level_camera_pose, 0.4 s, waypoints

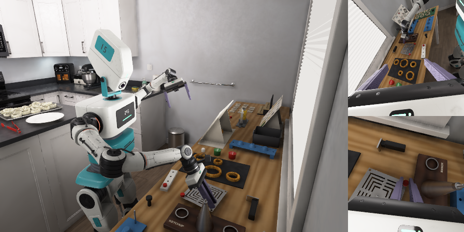R 164 653 753, 49 85 -21, -39 0 -92, 20. L 33 338 1304, 22 59 -78, -93 37 1, 128. Base. Camera 1566, 0 32 95, 100 0 0
R541663438549585479461500408020 L508585576522559422407537501128 B500500500

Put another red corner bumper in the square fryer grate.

R541665438549585480462500408000
